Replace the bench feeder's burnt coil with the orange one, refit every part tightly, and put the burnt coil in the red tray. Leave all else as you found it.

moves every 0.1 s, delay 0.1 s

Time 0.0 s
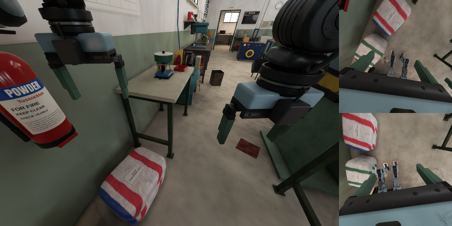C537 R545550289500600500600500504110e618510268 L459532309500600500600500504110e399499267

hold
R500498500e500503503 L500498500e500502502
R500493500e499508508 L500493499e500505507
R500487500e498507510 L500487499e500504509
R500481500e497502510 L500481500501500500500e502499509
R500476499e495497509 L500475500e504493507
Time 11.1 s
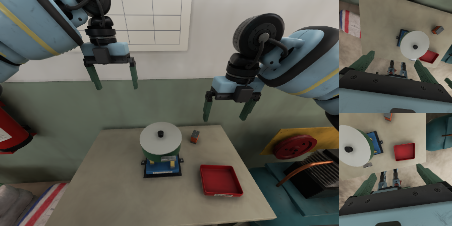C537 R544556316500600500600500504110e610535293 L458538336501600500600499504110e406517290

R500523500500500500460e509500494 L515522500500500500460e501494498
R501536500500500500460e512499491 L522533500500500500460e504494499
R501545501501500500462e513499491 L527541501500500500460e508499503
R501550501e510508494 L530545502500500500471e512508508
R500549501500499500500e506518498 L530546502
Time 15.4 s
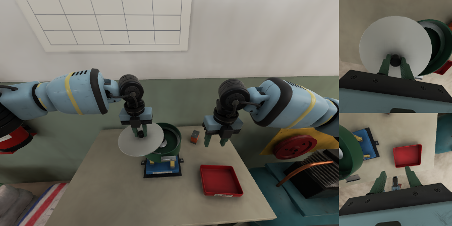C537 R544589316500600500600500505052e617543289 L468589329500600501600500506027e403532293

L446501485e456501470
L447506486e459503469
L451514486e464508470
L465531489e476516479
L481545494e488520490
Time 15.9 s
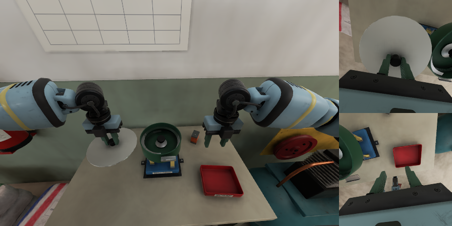C537 R544589315500600500600500505052e617543289 L441594321500600500600500506027e380534277

L492554498
L496557499
L497554500
L497555498
L497556498e506523505
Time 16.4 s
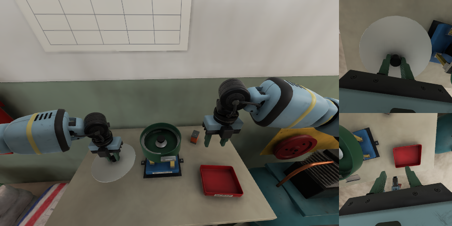C537 R544589316500600500600500505052e616543289 L437623320500600500600500506027e377547276

L498554499500501500500
L499545500
L500534500
L500521500
L500512500500500500523
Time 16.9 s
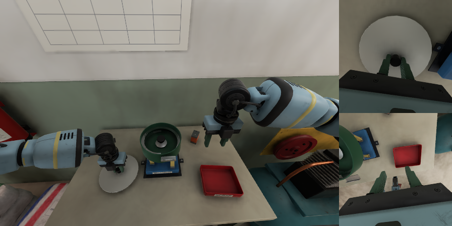C537 R544589316500600500600500505052e616543289 L436647320500600500600500505027e381558278

hold
hold
L500500499
hold
L500500500
hold
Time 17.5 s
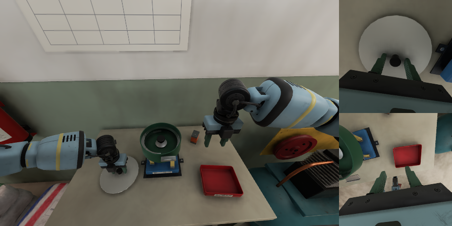C537 R544589316500600500600500505052e616543289 L436649320500600500600500505050e381560278

hold
R495500502500513500500 L500488500
R489501504500528500500 L500475500500500500480
R483501506500541500500 L500461501
R479502507500550500500e482495512 L500454500
R478502508501554500500 L500449500
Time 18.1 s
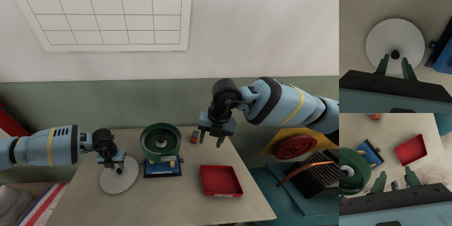C537 R539589318500600499592500461052e613543292 L436637320500600500600500505030e379556277

R478501509501555500500 L500448500e494474495
R478502508500556500500 L500448500e495474495
R478501509501557500500 L500448500
R478501509501557500500 L500448500
R477502508501557500500 L500450500
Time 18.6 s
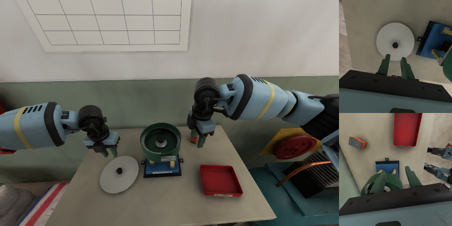C537 R527590323500600500514500401052e602541299 L436609320500600500600500505030e376543274

R477502508501556501500 L500458501
R478502508501556501500e479495508 L500469501
R478501509500557500500 L500483500
R478501509500557500500
R478501508501556500500
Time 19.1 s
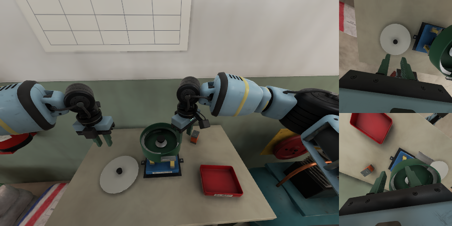C537 R515591327500600499422500438052e590539303 L436592320500600500600500505030e375536273

R478501508501556500500
R478501508501556500500
R478502508501556501500
R478502508501556501500
R478502509500556500500e476495502
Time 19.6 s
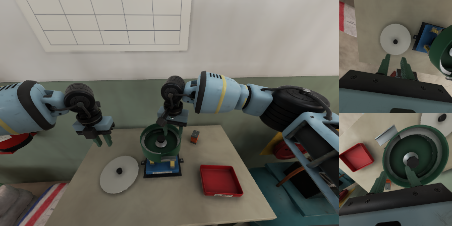C537 R503592331500600500407500535052e578539306 L436592320500600500600500505030e375535273

R478502508500556500500
R478501508501554500500
R483501507501545500500
R487500505501535500500
R493500503500520500500
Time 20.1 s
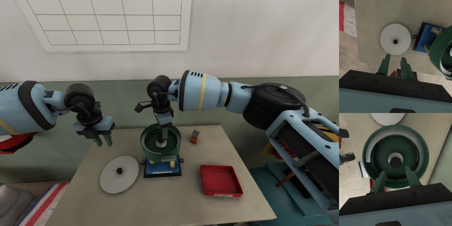C537 R493593335500600500472500596052e565537307 L436593320500600500600500505030e376536273

R497500501
hold
hold
R500501499501503501500
R499504498501507501500
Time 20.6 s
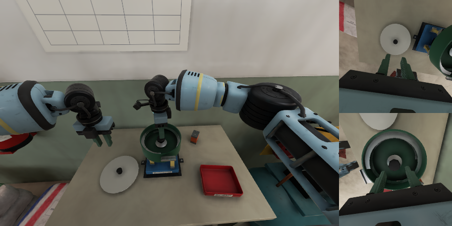C537 R491593336500600500484500599052e563537307 L436593320500600500600500505030e375536273

R499515498500508500500
R499526499500508500500
R499529499
R500524500
R500514500
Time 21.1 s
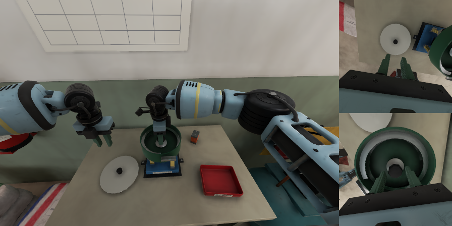C537 R491603335500600500496500600052e563542308 L436593320500600500600500505030e375536273

hold
R500500500
R500500500500500500460
R500500500500500500460
R500500500500500500460
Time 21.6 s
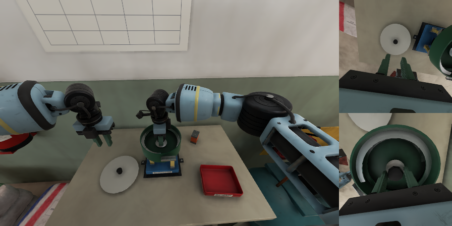C537 R491605335500600500496500600039e563543308 L436593320500600500600500505030e375536273

R500500500500500500490
R500500500500496500490
R500500500500477500490
R500500500500456499500
R500500500499446499500
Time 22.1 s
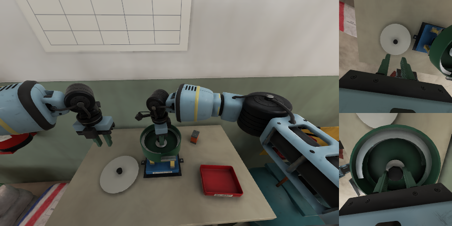C537 R491605335500600500473500596038e563544308 L436593320500600500600500505030e375536273

R500500500499444499500
R500500500499443499500
R501500500499443499500
R501500499499444499500
R501500499500443498500
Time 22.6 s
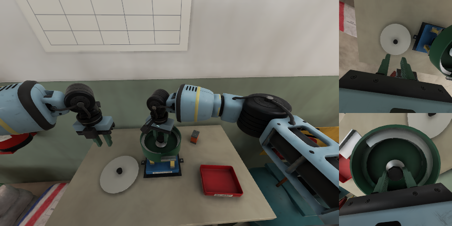C537 R491605335499600500404499526038e564545308 L436593320500600500600500505030e375536273

R501500499500442498500
R501500499500444498500
R501500499500444498500
R501500500500443498500
R502500500500443498500
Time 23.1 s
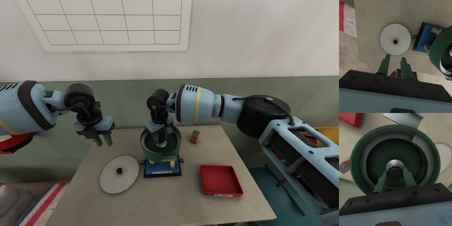C537 R491605335498600499429498429038e564546308 L436593320500600500600500505030e375536273

R502500500501443498500
R502500500501443498500
R502500500501443498500
R502500500501444499500
R502500500501444499500
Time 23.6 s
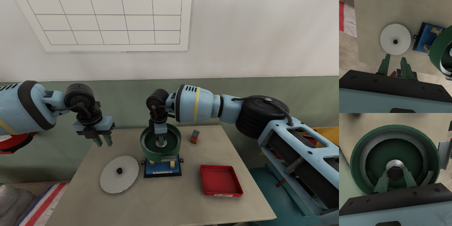C537 R491605335499600499526499403038e563546308 L436593320500600500600500505030e376536273

R502500500501443499500
R502500501501443499500
R501500501501443500500
R501500501500443500500
R501500501500443500500
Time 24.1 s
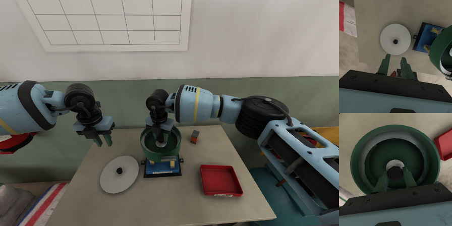C537 R491605335500600500596500473038e563546308 L436593320500600500600500505030e375536273

R501500501500443500500
R501500501500444499500
R501500501500446499500
R501500501500458499500
R501500501500472499510
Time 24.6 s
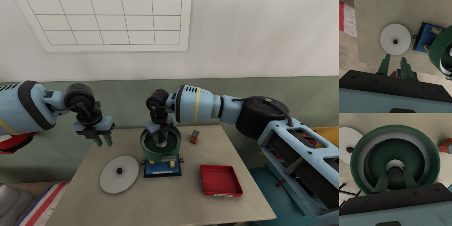C537 R491605335500600500574500567038e563547308 L436593320500600500600500505030e375536273

R501500501500486499509
hold
hold
R499500499500504500500
R499500499500524500500
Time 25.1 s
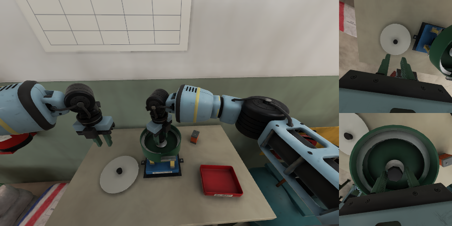C537 R491605335500600500561500579047e563547308 L436593320500600500600500505030e375536273

R500500500500545500500
R500500500500554500500e500496500
R500500500501556501500
R500500500501556500500
R500500500501556500500
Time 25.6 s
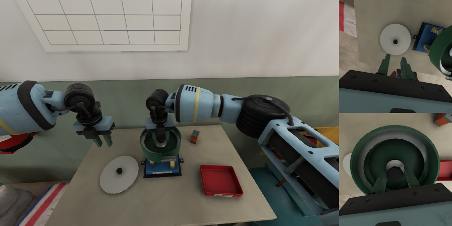C537 R491605335500600500600500506047e563546308 L436592320500600500600500505030e375536273

R500500500500557501500
R500500500500557501500
R500500500500557500500
R500500500501557500500
R500500500501557500500
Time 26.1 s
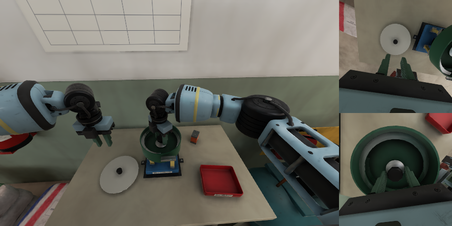C537 R491605335500600500556499417047e563546308 L436592320500600500600500505030e375536273

R500500500501557500500
R500499500500557500500
R500500501500556501500
R500500500501557501500
R500500500501557500500e500496500
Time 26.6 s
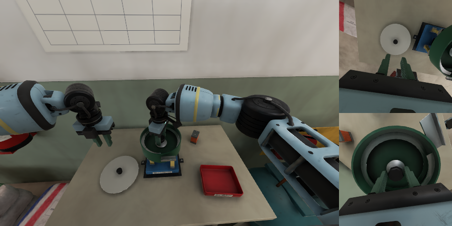C537 R491605335500600500456499410047e563546308 L436592320500600500600500505030e375536273

R500500500500557500500
R500500500500556500500
R500500500500557500500
R500500500501557500500
R500500500501557500500
